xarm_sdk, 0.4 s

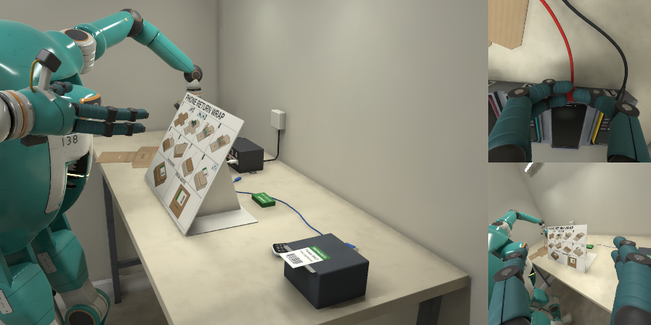R 362 -310 361, 26 96 -9, 92 -28 -27, 126, tips 0 -75 146, 12 74 147, -12 74 147. L 250 696 42, 2 0 -100, -57 82 -1, 3, tips 0 13 129, 12 -4 130, -12 -10 130. Base. Camera 681 -941 497, -14 94 -32, 99 15 1
right.set_servo_cartesian([362.4, -310.3, 360.7, -108.4, -73.3, 2.4])
right.set_gripper_position(850)
right.move_thumb(0.0, -74.9, 145.6)
right.move_index(11.5, 73.6, 146.7)
right.move_middle(-11.5, 73.6, 146.7)
left.set_servo_cartesian([249.6, 695.5, 41.8, -179.3, 1.1, -145.2])
left.set_gripper_position(23)
left.move_thumb(0.0, 13.1, 129.3)
left.move_index(11.5, -4.2, 130.3)
left.move_middle(-11.5, -10.4, 130.4)
base.move(0.0, 0.0, 0.0)

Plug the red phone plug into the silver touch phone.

right.set_servo_cartesian([364.1, -308.8, 360.5, -108.7, -73.2, 2.7])
left.set_servo_cartesian([260.6, 700.5, 41.7, -179.1, 1.9, -145.2])
left.set_gripper_position(0)
left.move_thumb(0.0, 6.5, 125.5)
left.move_index(11.5, 1.2, 127.4)
left.move_middle(-11.5, -5.1, 127.4)
base.move(0.0, 0.1, 0.0)
